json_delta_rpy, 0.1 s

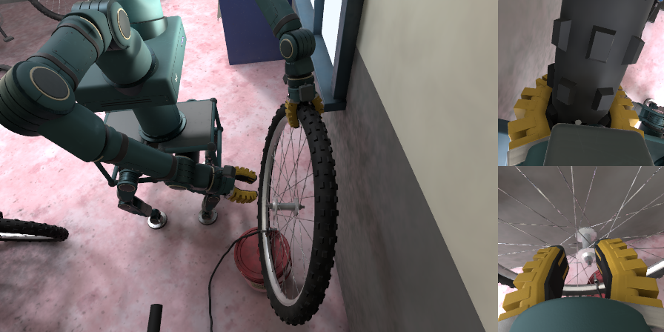R 390 -470 682, 84 7 -54, -3 -98 -18, 30. L 550 -327 769, 7 -42 -91, -99 -15 -1, 35. Camera 432 -958 1388, -5 62 -78, 99 -4 -9

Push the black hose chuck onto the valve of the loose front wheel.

{"right": {"position": {"x": 13.9, "y": -5.4, "z": 17.5}, "rotation": {"roll": 0.3, "pitch": -3.1, "yaw": -0.7}, "grip": 0.33}, "left": {"position": {"x": 0.1, "y": 0.1, "z": 0.0}, "grip": 0.30}}
